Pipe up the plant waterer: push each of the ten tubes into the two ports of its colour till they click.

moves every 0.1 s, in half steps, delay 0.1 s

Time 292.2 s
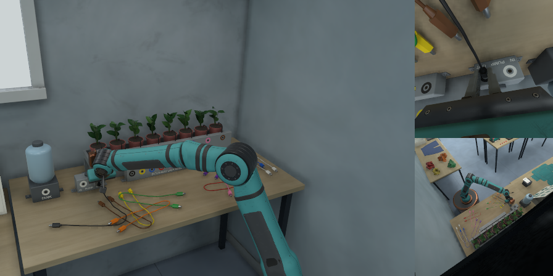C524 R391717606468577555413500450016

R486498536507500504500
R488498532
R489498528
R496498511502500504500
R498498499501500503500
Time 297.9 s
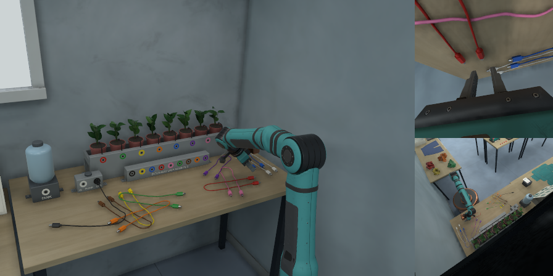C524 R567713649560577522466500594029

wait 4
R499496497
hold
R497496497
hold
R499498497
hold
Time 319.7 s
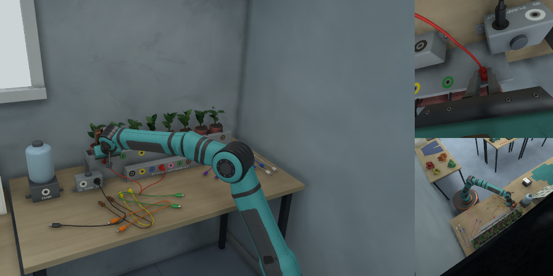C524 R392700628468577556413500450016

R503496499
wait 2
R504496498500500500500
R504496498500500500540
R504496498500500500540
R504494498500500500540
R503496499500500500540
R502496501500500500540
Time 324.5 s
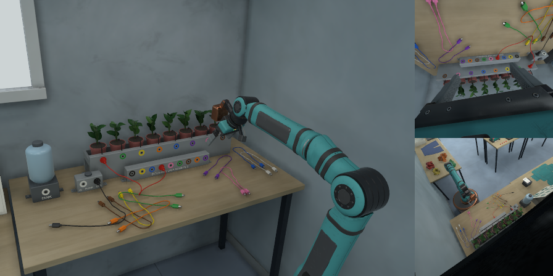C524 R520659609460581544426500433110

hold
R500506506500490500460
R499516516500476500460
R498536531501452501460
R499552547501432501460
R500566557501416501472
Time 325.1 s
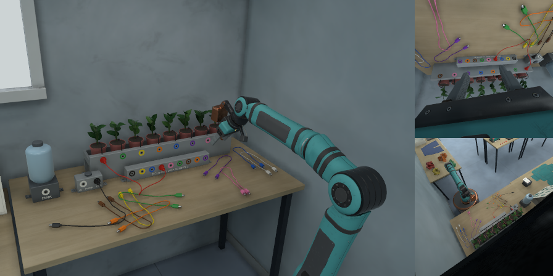C524 R520661611456581540433500426057

R500572564501404504500
R502578568500396504500
R504586572500386506500
R509592576500378506500
R511596579499372506500
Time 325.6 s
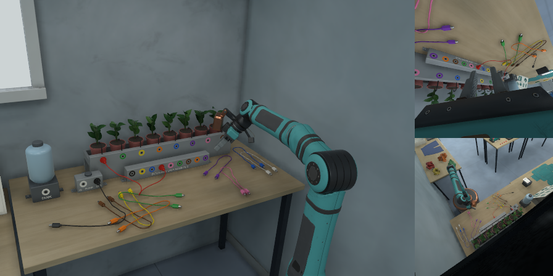C524 R520676623440580505491500400029

R516598581498370504500
R518600583497370503500
R520602582497374503500
R520606577496384502500
R518606565496400501500
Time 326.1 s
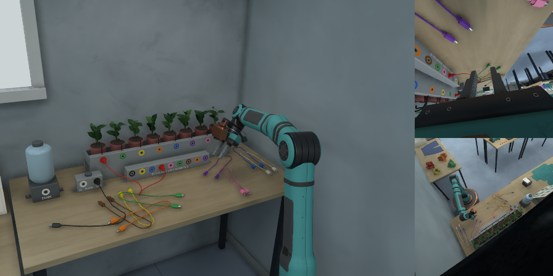C524 R523695640455578456570500428029

R511590542497432500500
R507566521
R504536505499486498500
hold
hold
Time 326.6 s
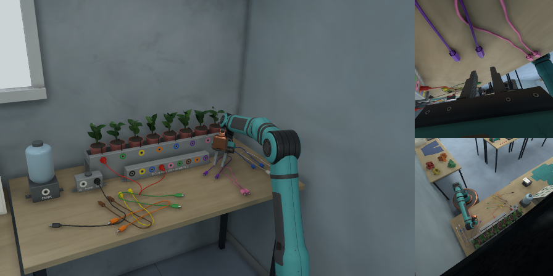C524 R525712648478576439594500466029

hold
hold
R497510499
R497526499
R497548499
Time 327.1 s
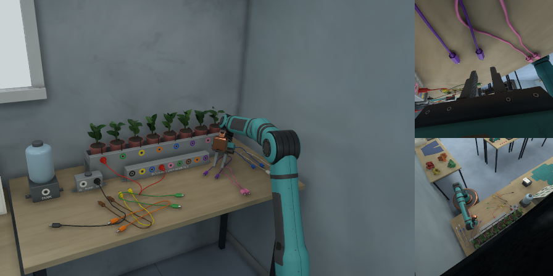C524 R525713649479577439594500467029

R497562499
R497560499
R499546498
R499528498
hold
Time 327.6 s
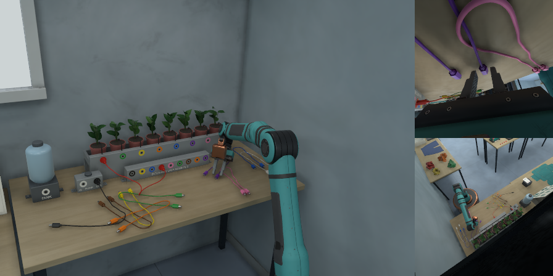C524 R525724649479576439594500467029

hold
hold
hold
R499498498502500499471
hold
hold
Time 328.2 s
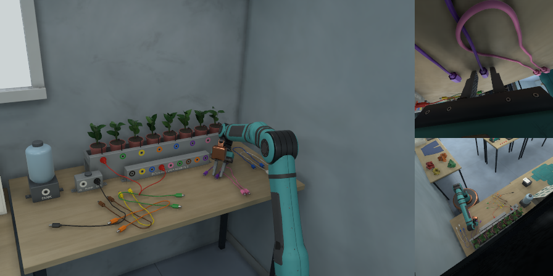C524 R525725649479577439594500467018

hold
R501488497
R501472497
R499440498501504502500
R498400501499514503500
R498362507497532503500
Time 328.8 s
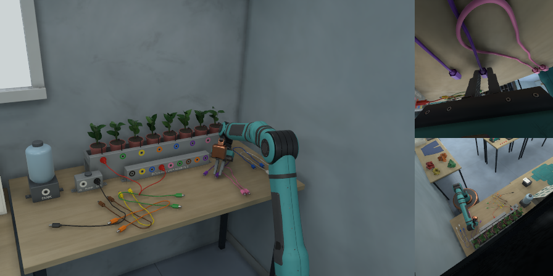C524 R525722649479577440594500466016

R499334515493558505500
R501318523492582506500
R501312533491600509500
R501308538492610510500
R503308540494614514500
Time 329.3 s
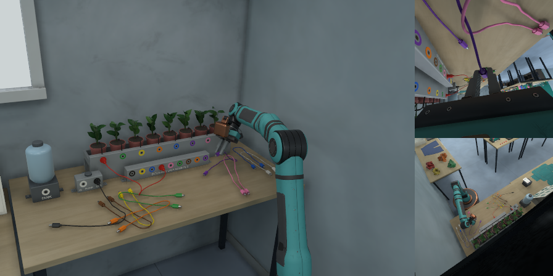C524 R525692653455574450575500434016

R505308541494610516500
R505308538497604517500
R505306535498594516500
R503306528499582518500
R505304523502574518500
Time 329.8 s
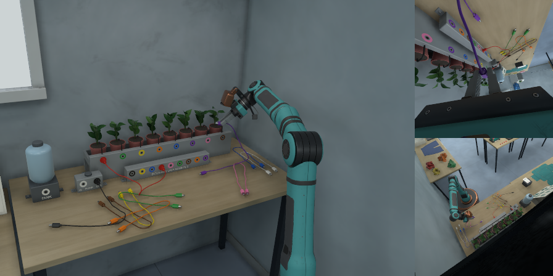C524 R525655661427568491512500401016

R504304520504568518500
R505304518505566518500
R505304517507566517500
R507304517509566518500
R508304516511566517500
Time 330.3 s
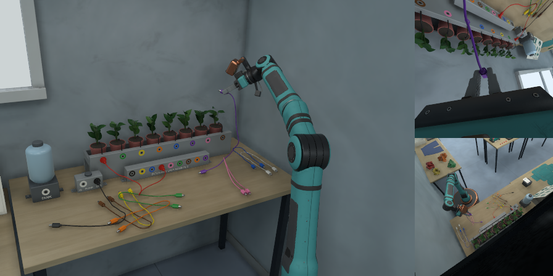C524 R526618665424559528466500406016

R509304515512564516500
R511302515514564515500
R503306508515564514500
R488312492515562511500
R456342462514552509500
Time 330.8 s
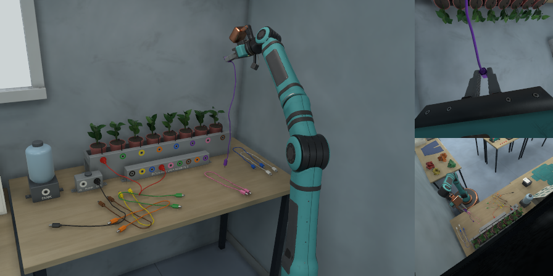C524 R528580669438549561429500429016

R420386427510538506500
R389434397509524504500
R372468378505512503500
R365488371
R362500371
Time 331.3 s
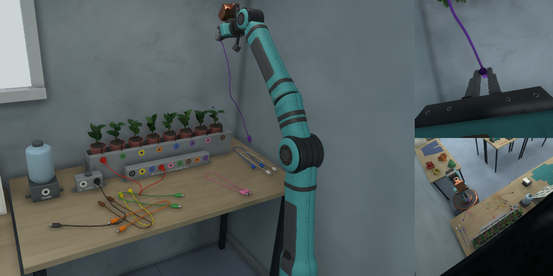C524 R513559656455542578414501450016

R361504372
R362506370
R363504369
R364506371
R364504371
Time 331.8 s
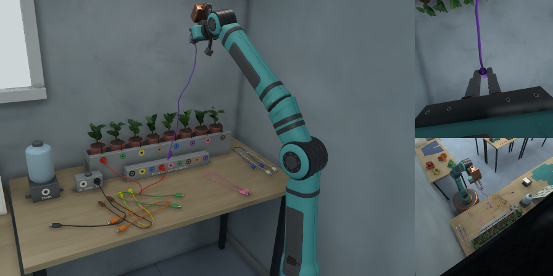C524 R486560631455542579413501450016

R364504371
R364504371
R363506373
R378528386498498499500
R406564411497500498500
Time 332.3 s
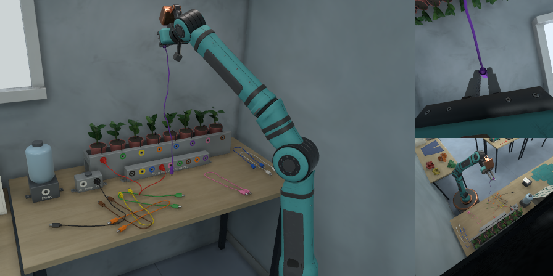C524 R459561606455542579413501450016

R453602457493500496500
R508630507490500494500
R553642549487498495500
R579646571487498495500
R587648578488500493500
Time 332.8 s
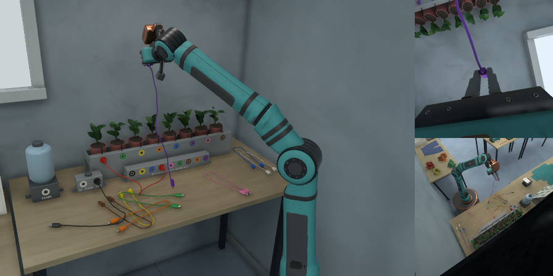C524 R449580598456546577413501450016

R588648579488500493500
R586648578488500493500
R588646579490500494500
R589646578490502494500
R588648580490502494500
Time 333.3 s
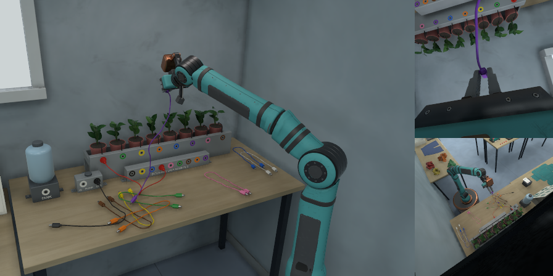C524 R466610614457554573414500449016

R586646578488502493500
R586646578488500493500
R586646578488500493500
R586646578490500494500
R586646578491502492500
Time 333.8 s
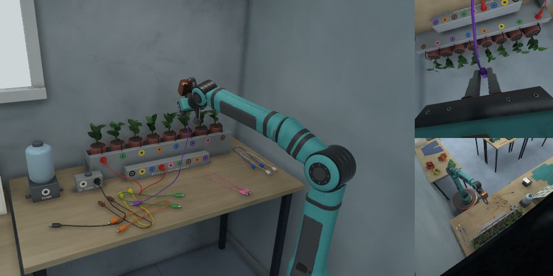C524 R482639630460561568414500449016

R586646578491502492500
R586646578489502491500
R586646578488500493500
R587646578490500494500
R586646578490500494500
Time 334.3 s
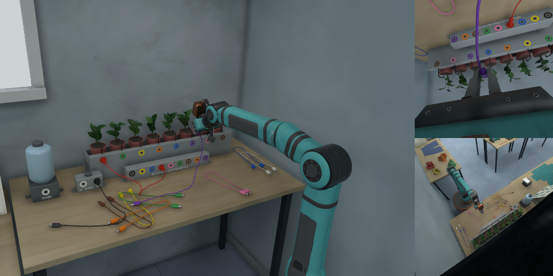C524 R499668646463567564414500450016

R584648579490500494500
R576648579490500494500
R559648581491502495500
R535642579494502494500
R512622570
